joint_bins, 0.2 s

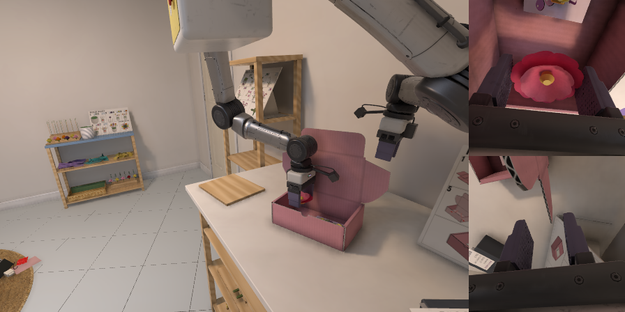R joints 39 30 -67 96 55 -86 -63, 435 -111 1052, -11 10 -99, 86 52 -4, 38. L joints 6 14 -62 89 12 -80 1, 255 29 883, 0 0 -100, -86 -52 0, 74. Torso joints 654. Base. Camera -136 -646 1293, 23 92 -31, 96 -27 -7

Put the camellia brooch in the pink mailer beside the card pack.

128 128 128 128 128 128 128 104 129 121 127 98 126 151 124 190 128 128 128 128
